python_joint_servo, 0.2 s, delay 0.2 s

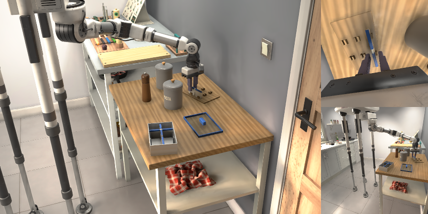R joints -59 76 100 80 102 78 38, 781 172 46, 0 0 -100, -88 -48 0, 24. Torso joints 662. Base. Camera 416 -1481 864, 10 87 -48, 99 -14 -4
arm.servo_j([-1.036, 1.324, 1.752, 1.402, 1.786, 1.359, 0.660])
arm.gripper.move(0.024)
torso.move(0.662)
base.move(0.000, 0.000, 0.000)

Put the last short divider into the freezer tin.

arm.servo_j([-1.033, 1.314, 1.760, 1.393, 1.794, 1.347, 0.661])
